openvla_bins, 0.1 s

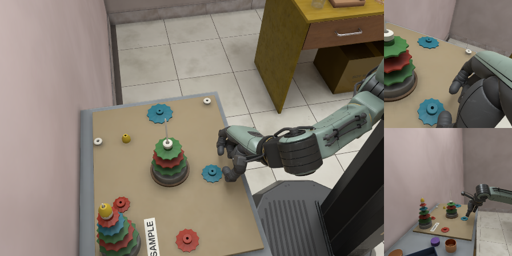R 77 90 854, -37 62 69, -17 -78 60, 20, tips 22 29 129, 23 84 130, 8 52 89, -14 49 80. Camera 782, 0 -62 -79

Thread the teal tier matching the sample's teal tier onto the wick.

125 131 130 128 129 128 45 128 128 128 128 128 128 128 128 128 128 128 128
